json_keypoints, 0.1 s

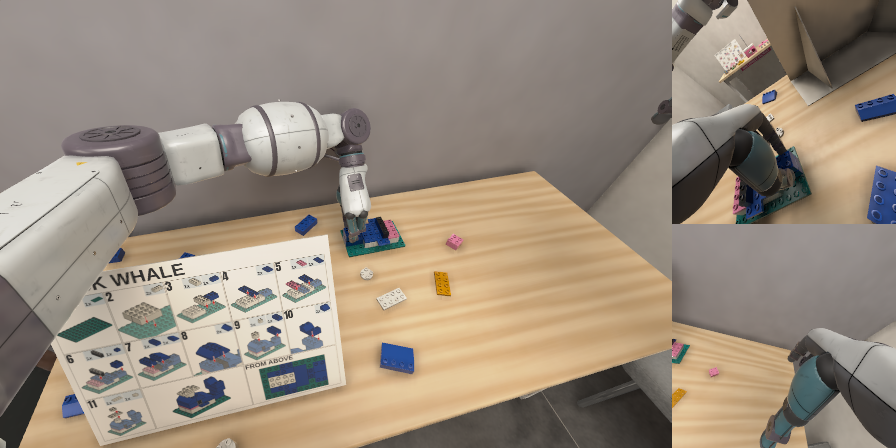R 655 -397 404, 0 0 -100, 100 0 0, 85, tips 21 -14 152, 22 129 153, 9 55 93. L 722 70 51, -1 -1 -100, 90 44 -1, 12, tips 21 -36 153, 23 -82 155, 9 -55 79. Base. Head 11 46. Camera 226 15 595, 68 13 -72, 19 -98 0
{"right": {"points": [654.8, -396.9, 524.3, 602.2, -396.9, 404.3, 707.6, -396.9, 404.4], "thumb": [21.4, -13.9, 151.8], "index": [21.8, 129.3, 152.6], "middle": [8.6, 54.5, 93.1]}, "left": {"points": [723.5, 71.3, 171.3, 736.5, 77.5, 51.1, 707.5, 63.3, 51.6], "thumb": [21.2, -35.8, 152.9], "index": [22.9, -81.5, 154.6], "middle": [8.7, -55.4, 78.7]}, "base": [0.0, 0.0, 0.000], "head": [0.189, 0.807]}

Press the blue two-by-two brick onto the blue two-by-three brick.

{"right": {"points": [655.0, -397.0, 524.2, 602.5, -397.0, 404.1, 707.7, -396.9, 404.2], "thumb": [21.2, -13.5, 151.9], "index": [22.1, 129.5, 152.5], "middle": [8.6, 54.3, 93.2]}, "left": {"points": [723.6, 71.3, 163.3, 731.0, 74.8, 43.2, 713.0, 66.0, 43.5], "thumb": [24.2, -59.8, 145.4], "index": [26.9, -56.5, 146.1]}, "base": [0.0, -0.1, 0.000], "head": [0.186, 0.808]}
